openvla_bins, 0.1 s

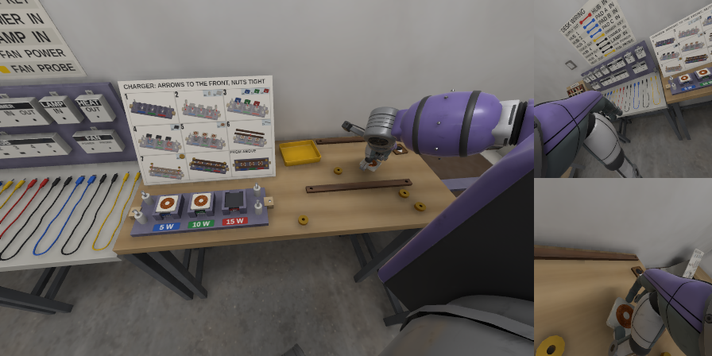R 331 -46 656, 2 67 74, 73 -52 45, 28, tips 17 18 107, 16 77 108, 7 45 64, -10 42 57. L -389 182 5, 0 66 75, 53 64 -56, 96, tips 15 12 123, 21 -106 124, 4 -106 125, -13 -107 122. Base. Head -32 49. Camera 502, 0 -66 -75

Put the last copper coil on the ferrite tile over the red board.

111 130 122 127 122 121 33 128 128 128 128 128 128 128 128 128 128 128 128 128 128 128 128 128 128 255 128 128 128 128 128 128 128 128 128 128 128 128 128 128 128 128 128
